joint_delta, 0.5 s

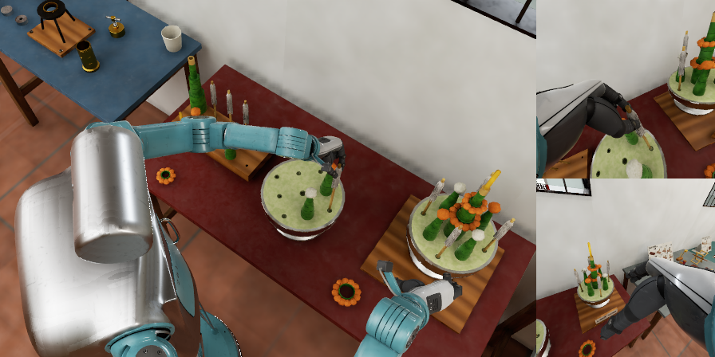R joints 75 50 -44 98 -114 76 -113, 573 -236 552, 17 55 -82, 96 -29 0, 96, tips 15 -12 123, 21 106 124, 4 106 125. L joints 52 22 -42 97 16 -92 83, 588 156 364, 22 -29 -93, -80 -60 0, 1, tips 20 -32 124, 23 -55 126, 5 -40 64. Torso joints 440. Camera 165 -466 1533, 18 48 -86, 94 -33 1

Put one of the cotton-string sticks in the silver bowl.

Rt500500500 L489497493492488513503499t501487496i498510496m500500500
